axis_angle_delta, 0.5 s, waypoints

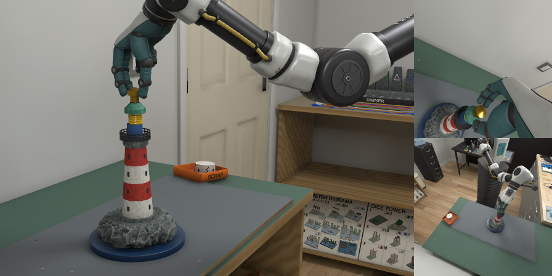R 625 -297 1148, 0 1 -100, 44 -90 -1, 29, tips 14 25 125, 24 69 126, 6 69 126, -10 41 61, -21 39 56. Base. Camera 764 613 1268, -28 -93 -22, -96 29 1

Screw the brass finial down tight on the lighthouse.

position: 0.0 -0.2 0.0; rotation: 0.00 0.00 1.00 66.9; gripper: 2.7; thumb: 0.1 0.1 0.0; index: -0.1 0.0 0.0; middle: 0.0 -0.1 0.0; ring: 0.0 -0.1 0.5; little: 0.0 0.0 0.3
base: 0.0 0.0 0.0
